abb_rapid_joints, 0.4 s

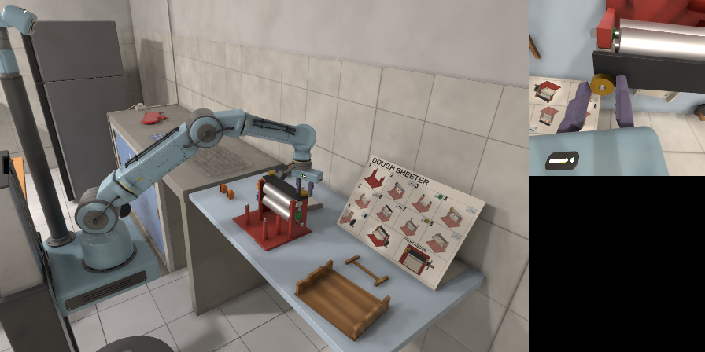R joints 19 50 2 58 -27 86 -60, 680 -208 186, 0 -1 -100, -30 95 -1, 36. Torso joints 515. Base. Camera -29 -1004 752, 51 74 -44, 82 -57 1
MoveAbsJ [19.4,49.6,2.2,58.3,-27.2,85.7,-59.6], vmax, fine, tool0;
g_MoveTo 35.9;
Set_torso [515.5];
Set_base [0.0,0.0,0.0];

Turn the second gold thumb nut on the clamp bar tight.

MoveAbsJ [25.3,48.8,12.4,60.9,-35.0,84.5,-104.7], vmax, fine, tool0;
Set_base [-0.1,0.0,0.0];
